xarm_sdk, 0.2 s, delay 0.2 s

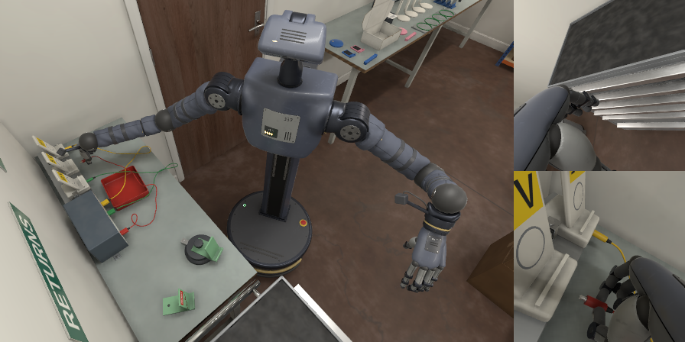R 255 -839 38, 14 -10 -98, -55 -83 1, 0, tips 17 36 106, 19 56 107, 6 45 62, -10 44 55, -22 42 50. L 432 456 322, 0 0 -100, -100 0 0, 96, tips 15 12 123, 21 -106 124, 4 -106 125, -13 -107 122, -28 -104 102. Base. Camera 839 125 1107, -59 -16 -79, -31 95 4
right.set_servo_cartesian([255.1, -839.1, 38.3, 179.7, -10.0, -33.6])
right.set_gripper_position(0)
right.move_thumb(17.2, 35.5, 105.9)
right.move_index(19.4, 55.6, 107.4)
right.move_middle(6.4, 45.4, 62.1)
right.move_ring(-10.1, 43.9, 55.4)
right.move_little(-21.9, 41.8, 50.4)
left.set_servo_cartesian([432.5, 456.3, 322.2, 180.0, 0.0, -90.0])
left.set_gripper_position(850)
left.move_thumb(15.0, 12.0, 123.1)
left.move_index(21.1, -105.6, 124.2)
left.move_middle(4.0, -106.2, 125.3)
left.move_ring(-12.6, -106.9, 121.5)
left.move_little(-28.2, -104.4, 102.2)
base.move(0.0, 0.0, 0.0)

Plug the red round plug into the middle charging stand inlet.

right.set_servo_cartesian([268.4, -846.9, 38.3, 179.7, -10.0, -34.7])
right.move_thumb(18.8, 47.8, 100.1)
right.move_index(21.6, 41.1, 97.3)
right.move_middle(6.3, 45.4, 61.7)
right.move_ring(-10.2, 44.0, 55.2)
right.move_little(-21.4, 41.8, 50.6)
left.set_servo_cartesian([432.3, 456.5, 322.1, 180.0, 0.0, -90.0])
base.move(0.1, 0.0, 0.0)
